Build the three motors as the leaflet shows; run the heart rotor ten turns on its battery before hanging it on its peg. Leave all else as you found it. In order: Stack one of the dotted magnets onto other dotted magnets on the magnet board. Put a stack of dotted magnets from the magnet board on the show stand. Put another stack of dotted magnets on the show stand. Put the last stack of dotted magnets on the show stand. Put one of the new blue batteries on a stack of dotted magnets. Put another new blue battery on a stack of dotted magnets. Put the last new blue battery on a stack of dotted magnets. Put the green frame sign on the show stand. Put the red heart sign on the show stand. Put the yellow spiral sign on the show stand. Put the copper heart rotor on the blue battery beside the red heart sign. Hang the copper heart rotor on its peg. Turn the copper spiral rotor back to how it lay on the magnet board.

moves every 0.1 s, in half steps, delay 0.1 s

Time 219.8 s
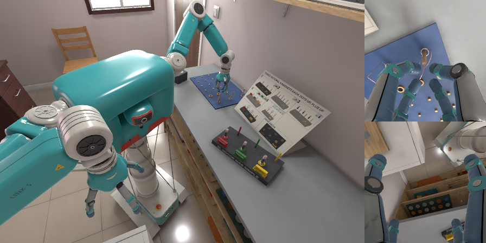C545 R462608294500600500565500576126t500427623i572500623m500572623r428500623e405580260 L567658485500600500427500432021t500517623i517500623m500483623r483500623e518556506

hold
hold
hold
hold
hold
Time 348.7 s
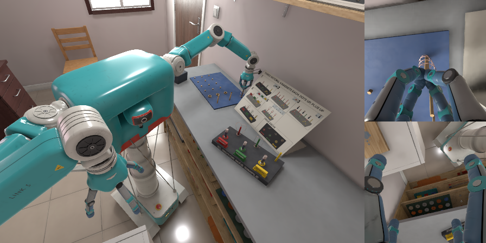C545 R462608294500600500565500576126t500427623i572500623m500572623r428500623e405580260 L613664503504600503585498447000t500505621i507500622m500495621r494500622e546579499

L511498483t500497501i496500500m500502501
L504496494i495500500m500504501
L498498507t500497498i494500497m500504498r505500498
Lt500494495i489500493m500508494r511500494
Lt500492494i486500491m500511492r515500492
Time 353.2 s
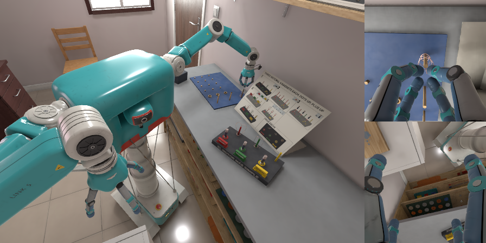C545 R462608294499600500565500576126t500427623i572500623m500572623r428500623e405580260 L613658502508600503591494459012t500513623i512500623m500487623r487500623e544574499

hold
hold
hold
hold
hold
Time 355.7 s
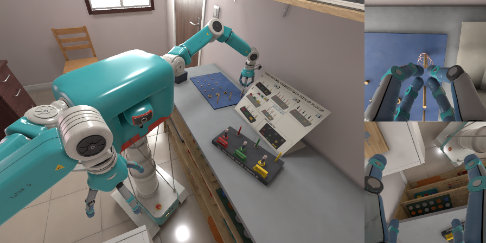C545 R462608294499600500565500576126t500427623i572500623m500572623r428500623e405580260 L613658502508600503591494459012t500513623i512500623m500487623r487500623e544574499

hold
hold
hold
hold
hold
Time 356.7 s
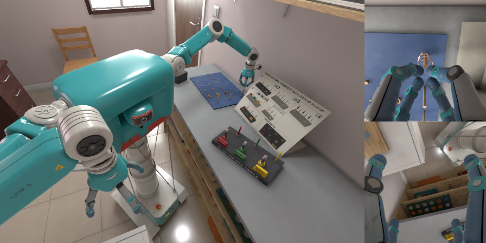C545 R462608294499600500565500576126t500427623i572500623m500572623r428500623e405580260 L613658502508600503591494459012t500513623i512500623m500487623r487500623e544574499

hold
hold
hold
hold
hold
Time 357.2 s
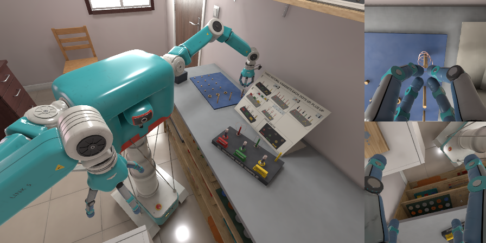C545 R462608294499600500565500576126t500427623i572500623m500572623r428500623e405580260 L613658502508600503591494459012t500513623i512500623m500487623r487500623e544574499

hold
hold
hold
hold
hold
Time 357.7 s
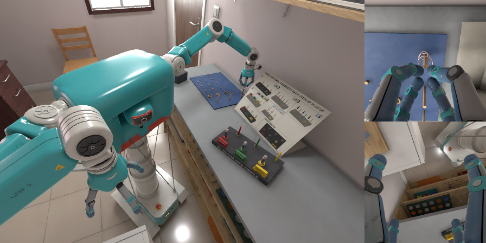C545 R462608294499600500565500576126t500427623i572500623m500572623r428500623e405580260 L613658502508600503591494459012t500513623i512500623m500487623r487500623e544574499

L500502500502512506500
L499506498504524511500
L499508498505530513500
L499508498505532515500
L501508497505532515500
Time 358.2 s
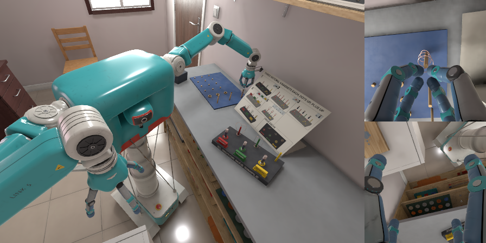C545 R463608294499600500565500576126t500427623i572500623m500572623r428500623e405580260 L613660502502600505584501446012t500513623i512500623m500487623r487500623e546578499

L501510497503532516500
L499514498503528514500
L499516498501520510500
L497518499500510506500
L498518501501504502500
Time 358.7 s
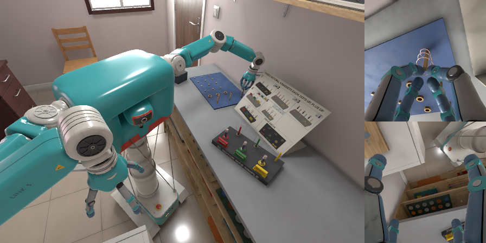C545 R463608294500600500565500576126t500427623i572500623m500572623r428500623e405580260 L613663502491599509566513426012t500513623i512500623m500487623r487500623e550587497

L498512501
hold
hold
hold
Lt500497500i497500500m500503500r503500500
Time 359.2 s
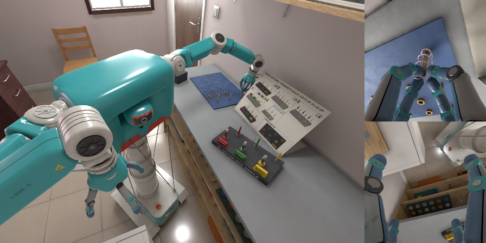C545 R462608294500600500565500576126t500427623i572500623m500572623r428500623e405580260 L613666502490599509565514425012t500513623i512500623m500487623r487500623e550589497

Lt500497499i497500499m500503499r503500499
hold
Lt500498499i497500499m500503499r503500499
Li497500499
hold
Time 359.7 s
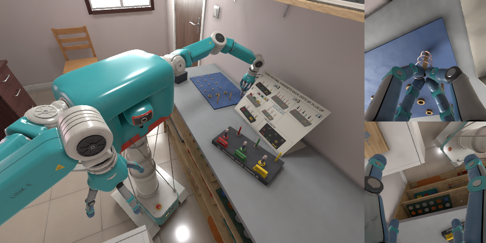C545 R463608294499600500565500576126t500427623i572500623m500572623r428500623e405580260 L613666502490599509565514425006t500510622i511500623m500490622r490500622e550589497

hold
hold
Lr501500499
hold
hold
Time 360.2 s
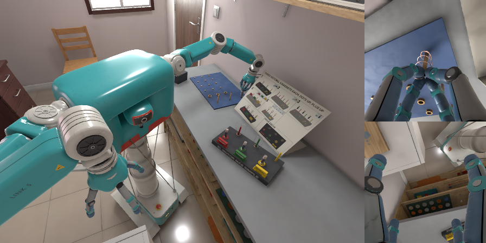C545 R463608294499600500565500576126t500427623i572500623m500572623r428500623e405580260 L613666502490599509565514425004t500509622i511500623m500491622r491500622e550589497

hold
hold
hold
hold
hold
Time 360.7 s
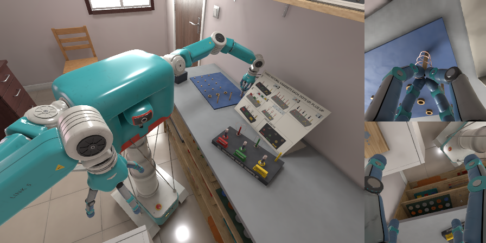C545 R463608294499600500565500576126t500427623i572500623m500572623r428500623e405580260 L613666502490599509565514425004t500509622i511500623m500491622r491500622e550589497

hold
hold
hold
hold
hold
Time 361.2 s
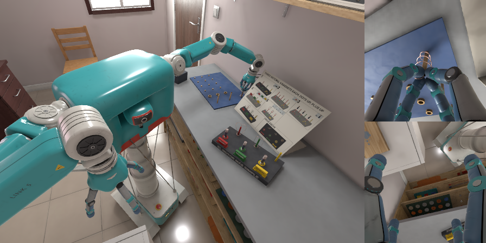C545 R463608294499600500565500576126t500427623i572500623m500572623r428500623e405580260 L613666502490599509565514425004t500509622i511500623m500491622r491500622e550589497

hold
hold
hold
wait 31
L500458500
L500424500
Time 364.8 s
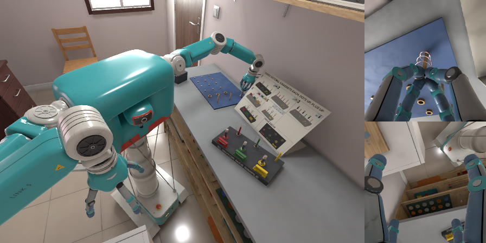C545 R463608294499600500565500576126t500427623i572500623m500572623r428500623e405580260 L613665502490599509565514425004t500509622i510500623m500491622r491500622e550589497

L498440501
L499478503t500499500
Lt500499501i499500501m500500501r501500501
Lt500499500i498500500m500502500r501500500
L496498499499498498500t500497499i495500498m500505498r504500498
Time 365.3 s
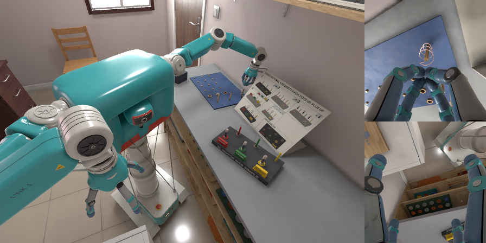C545 R463608294499600500565500576126t500427623i572500623m500572623r428500623e405580260 L613656502490599509565514425004t500509623i509500623m500491623r491500622e549583497

L486498496499490496500i496500499m500503499r503500499
L472500493498480494500t500493496i490500494m500510494r510500495
L461498491497472492500t500499500i499500500m500501500r501500500
L454498489497468492500t500501501i501500501m500499501r499500501
L451500488495466493500i501500501r499500501
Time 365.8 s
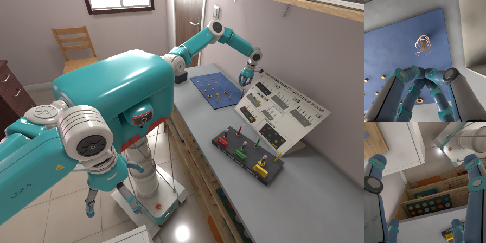C545 R462608294499600500565500576126t500427623i572500623m500572623r428500623e405580260 L606656500494600507577509437002t500508623i508500623m500492622r492500622e545575499

L451500488495464491500
L450500486495464491500
L445504483495466493500
L438512475496470495500
L434520468497474497500
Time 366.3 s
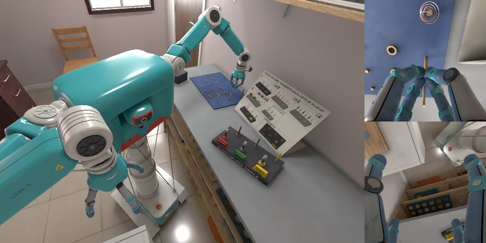C545 R462608294499600500565500576126t500427623i572500623m500572623r428500623e405580260 L592658495500600501594501465004t500509623i509500624m500491623r491500623e538560496

L440530468497482499500
L453538474498488501500
L476540485
L497534499
L528518520
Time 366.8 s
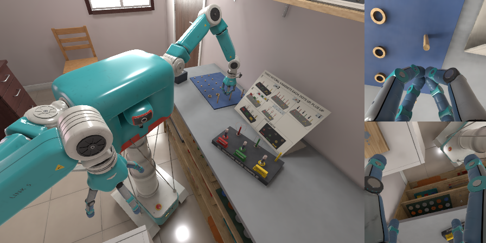C545 R462608294499600500565500576126t500427623i572500623m500572623r428500623e405580260 L580667488500600500597500477004t500509623i509500624m500491623r491500623e537556494

L549504531500500500500
L536498523
L512498509
hold
hold
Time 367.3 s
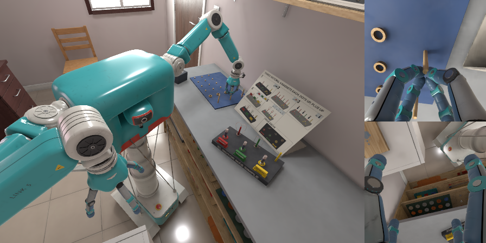C545 R462608294500600500565500576126t500427623i572500623m500572623r428500623e405580260 L588669493500600500597500477004t500508623i509500624m500491623r491500623e539562497

L501498502
hold
hold
hold
hold
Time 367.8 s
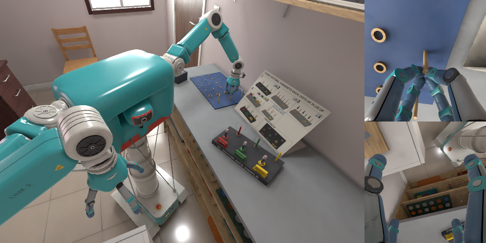C545 R462608294500600500565500576126t500427623i572500623m500572623r428500623e405580260 L588669493500600500597500477004t500508623i509500624m500491623r491500623e539562497

Li499500499
Li498500499
hold
hold
hold
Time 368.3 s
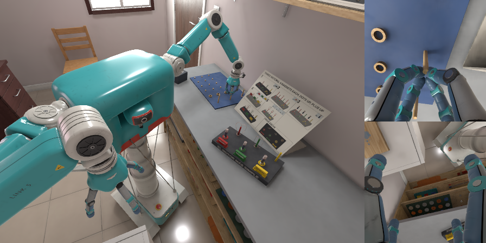C545 R462608294500600500565500576126t500427623i572500623m500572623r428500623e405580260 L588669493500600500597500477004t500508623i509500623m500491623r491500623e539562497

Lt500499499
Li499500500
hold
hold
hold
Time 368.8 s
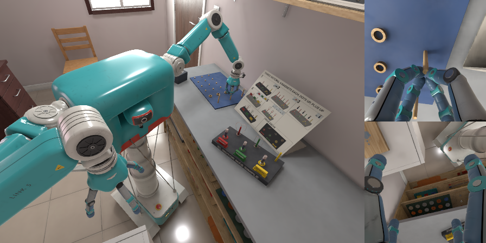C545 R462608294499600500565500576126t500427623i572500623m500572623r428500623e405580260 L588669493500600500597500477004t500508623i509500624m500491623r491500623e539562497

hold
Lt500499500i499500499
hold
hold
hold
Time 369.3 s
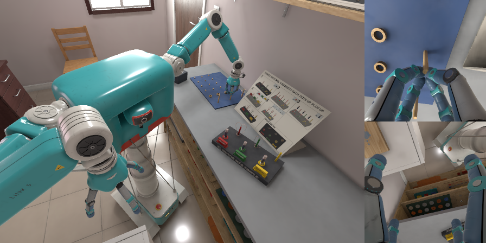C545 R462608294500600500565500576126t500427623i572500623m500572623r428500623e405580260 L588669493500600500597500477004t500508623i509500623m500491623r491500623e539562497

hold
hold
hold
Li498500499
L498496501
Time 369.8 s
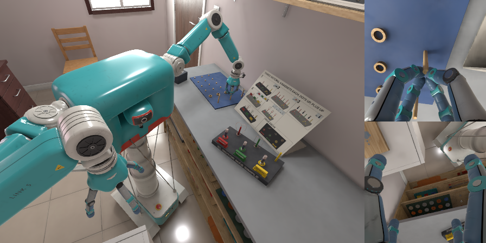C545 R462608294500600500565500576126t500427623i572500623m500572623r428500623e405580260 L588669493500600500597500477004t500508623i509500623m500491623r491500623e539562497

L493484498
L490470495t500503500i502500500m500497500r497500500
L509456501502504499500t500504500i503500500
L536450513501510497500i503500500
L566458525502518495500m500498500
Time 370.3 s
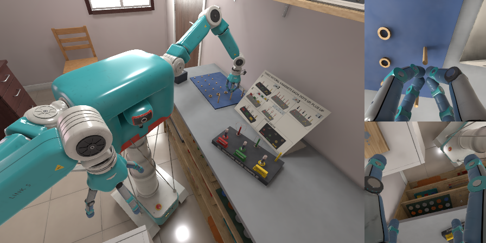C545 R462608294500600500565500576126t500427623i572500623m500572623r428500623e405580260 L589662493501600501597499475008t500511623i510500623m500489623r489500623e538558495

L584470534502524493500
L587478535504524492500i501500500
L577482532504522492500
L557486522502516495500
L537490515503510497500
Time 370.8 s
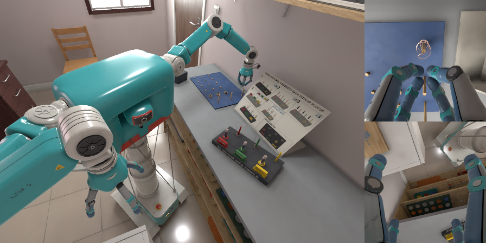C545 R463608294500600500565500576126t500427623i572500623m500572623r428500623e405580260 L610655501507600502589495456011t500512623i512500623m500488623r488500623e542568498

L518494509
hold
hold
L498500501500512500500
L501504502501526502500
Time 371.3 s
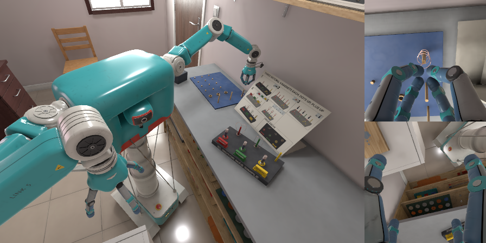C545 R462608294500600500565500576126t500427623i572500623m500572623r428500623e405580260 L614654503508600503588494452011t500512623i512500623m500488623r488500623e543573499

L501506502499532504500
L501504502499534503500
L499504503499534503500
L499506503499534503500
L501506502499534503500
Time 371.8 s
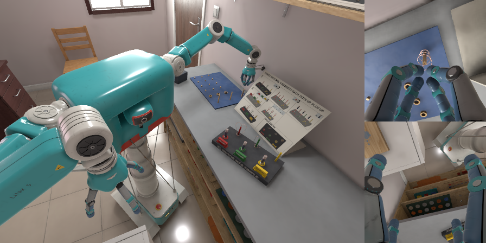C545 R462608294500600500565500576126t500427623i572500623m500572623r428500623e405580260 L614656503506600500569496427011t500512623i512500623m500488623r488500623e544575499

L501506502499534503500
L499506503497534503500
L499508503495532504500
L501514502494530506500
L500520500493528509500
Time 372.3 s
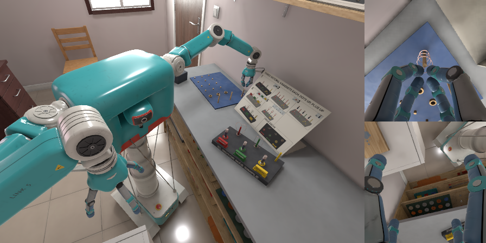C545 R462608294500600500565500576126t500427623i572500623m500572623r428500623e405580260 L614659504502600496542496410011t500512623i512500623m500488623r488500623e546579499

L500522500493522509500
L498518501496514506500
L498516501
L498516501
L501508502500500500500
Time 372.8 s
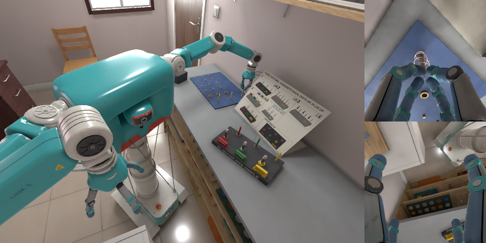C545 R462608294500600500565500576126t500427623i572500623m500572623r428500623e405580260 L614665503496600492529494405011t500512623i512500623m500488623r488500623e549588498

hold
hold
L498498501
Lt500497500i497500500m500503500r503500500
Lt500498499i498500499m500503499r503500499
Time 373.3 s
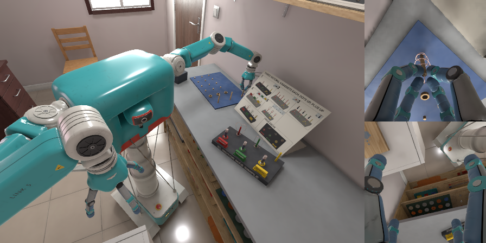C545 R462608294499600500565500576126t500427623i572500623m500572623r428500623e405580260 L614666504495600492529494405011t500512623i512500623m500488623r488500623e549589498

Lt500497500i497500500m500503500r503500500
Lt500499499i498500499m500503499r503500499
Lt500499500i499500500m500501500r501500500
Li498500499m500502499r502500499
Lt500501500i501500500m500501500r501500500
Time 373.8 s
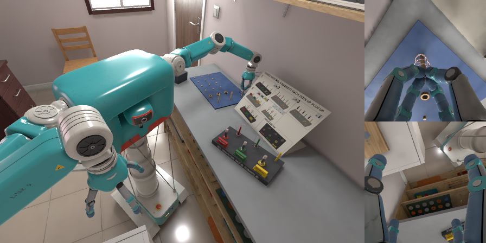C545 R462608294499600500565500576126t500427623i572500623m500572623r428500623e405580260 L614666504495600492529494405005t500509623i509500623m500491623r491500623e549589498

Lt500499500i499500500m500502499r502500499
hold
hold
Lm500500501r499500500
L500494500
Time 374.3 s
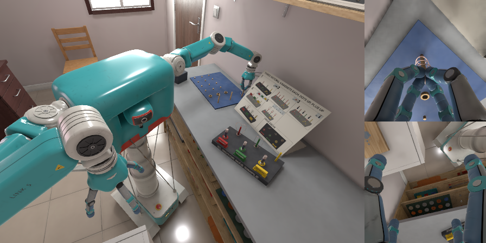C545 R462608294499600500565500576126t500427623i572500623m500572623r428500623e405580260 L614666504495600492529494405004t500509623i509500623m500492623r492500623e549589498

L500476500
L500460500
L498470501m500500499
L498488501
hold
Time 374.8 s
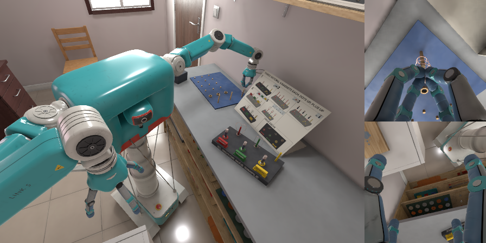C545 R462608294500600500565500576126t500427623i572500623m500572623r428500623e405580260 L614660503496600492529494405004t500509623i509500623m500491623r491500623e548586498

hold
hold
hold
L500498500e504490492
Le506490492
L502494499
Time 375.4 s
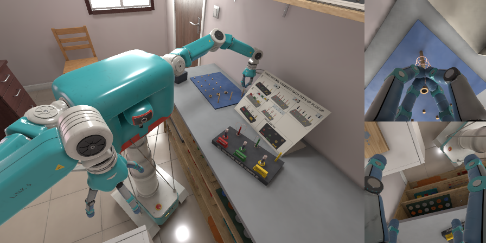C545 R462608295499600500565500576126t500427623i572500623m500572623r428500623e405580260 L614660504495600492529494405005t500509623i509500623m500491623r491500623e549585498

Le504494494
L500498500
Le506490492
L498498501500502500500
Le506490492
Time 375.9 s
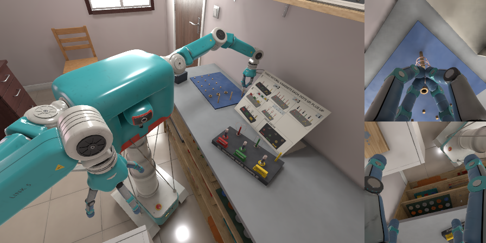C545 R462608294500600500565500576126t500427623i572500623m500572623r428500623e405580260 L614660504495600492529494405005t500509623i509500623m500491623r491500623e550583496

L498498501
L501494497e505488490
hold
hold
L499498503502500499500e504494494
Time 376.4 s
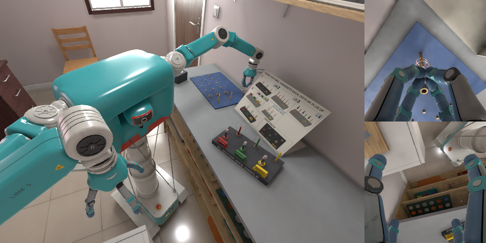C545 R463608294500600500565500576126t500427623i572500623m500572623r428500623e405580260 L614660503495600491529493405005t500509623i509500623m500491623r491500623e551581494

L501496502e507492491
Le505490490
L501496502
Le509494488
hold
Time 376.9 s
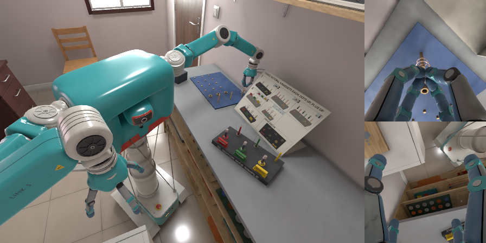C545 R463608294500600500565500576126t500427623i572500623m500572623r428500623e405580260 L614660503496600492529493405005t500509623i509500623m500491623r491500623e552579492

L500494500e507490489
Le506490487
L500496500
hold
hold
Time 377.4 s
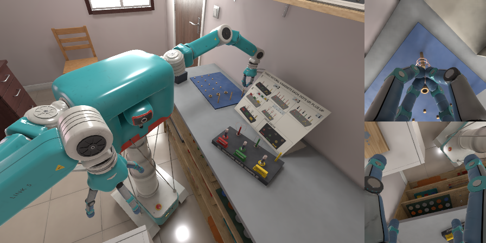C545 R462608294499600500565500576126t500427623i572500623m500572623r428500623e405580260 L614660503496600491529493405005t500509623i509500623m500491623r491500623e554577489

hold
hold
hold
hold
L498478501
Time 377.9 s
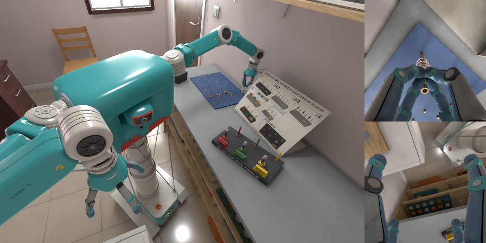C545 R463608294499600500565500576126t500427623i572500623m500572623r428500623e405580260 L614660504495600491529493405005t500509623i509500623m500491623r491500623e554577489

L498460501
L498450501
L497446499
L494436496
L488430491500498500500
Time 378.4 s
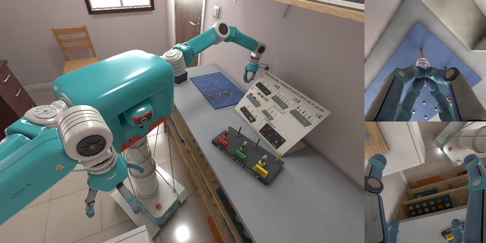C545 R463608294499600500565500576126t500427623i572500623m500572623r428500623e405580260 L614651503496600491529493405005t500509623i509500623m500491623r491500623e550574493

L478434480502496499500
L468446469502496499500e453498540
L455468457504494499500
L440488445506492500500
L434500434506492498500
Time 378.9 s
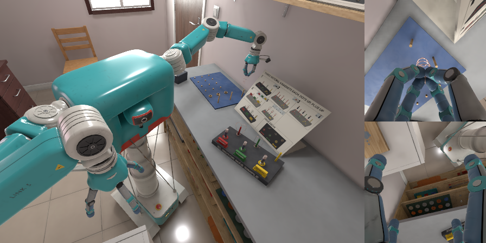C545 R463608294499600500565500576126t500427623i572500623m500572623r428500623e405580260 L607636497497600494532495406005t500509623i509500623m500491623r491500623e538573504

L432510433504492499500
L436522433503492497500
L443530435503492497500
L456532441502492499500
L472526451500492500500e506504498
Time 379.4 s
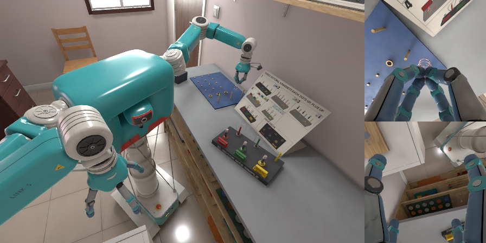C545 R462608294499600500565500576126t500427623i572500623m500572623r428500623e405580260 L590640478500600499539499408005t500509623i509500623m500491623r491500623e527574510

L486510460
L496492465498496501500
L506482462498496501500
L513484453498496501500
L521490440498494501500
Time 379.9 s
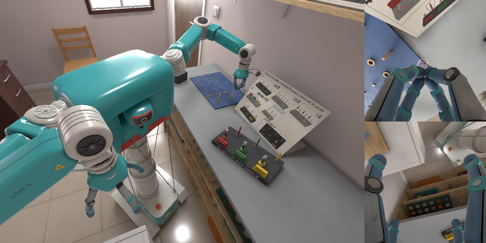C545 R462608294500600500565500576126t500427623i572500623m500572623r428500623e405580260 L587642467500600499544499410005t500509623i509500623m500491623r491500623e530573508

L525496426497492499500
L527498414496492499500
L530498405496490501500
L532498399496490499500
L532498398496490499500
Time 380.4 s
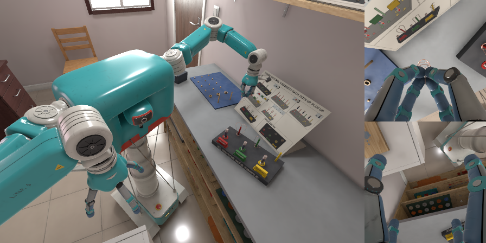C545 R462608294500600500565500576126t500427623i572500623m500572623r428500623e405580260 L594641445500600496551497414005t500509623i509500623m500491623r491500623e545571497

L532496399496490499500e557490422
L532496399496490499500e552490418
L532496399496490499500e547494416
L532500399496490499500
L532498399496490499500
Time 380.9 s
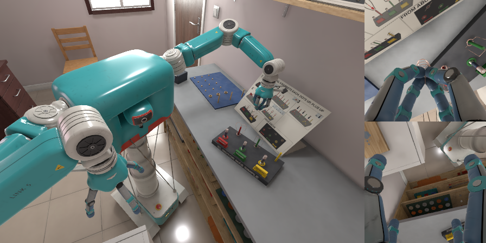C545 R462608294500600500565500576126t500427623i572500623m500572623r428500623e405580260 L604641417500600493559494419005t500509623i509500623m500491623r491500623e560569475

L530498400496490499500
L530496398496490499500
L532498399496490501500
L532498399496490501500
L530500405496490499500
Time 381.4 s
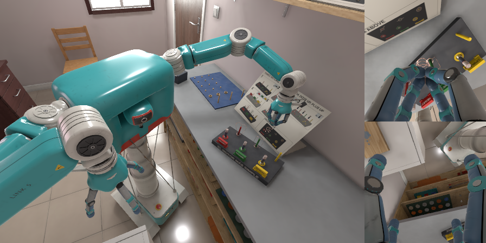C545 R462608294500600500565500576126t500427623i572500623m500572623r428500623e405580260 L613641389500599489567492426005t500509623i509500623m500491623r491500623e569573449

L527500414496492499500
L523502426497492499500
L517506445497494499500
L511506464497496499500
L506504481
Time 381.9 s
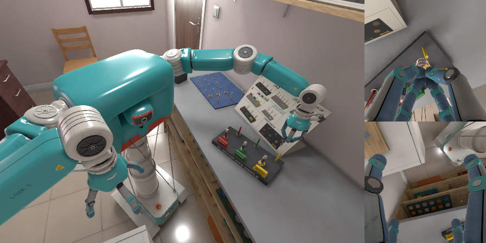C545 R463608294500600500565500576126t500427623i572500623m500572623r428500623e405580260 L621643367500599487572491431005t500509623i509500623m500491623r491500623e569581423

L503502490
hold
hold
hold
hold
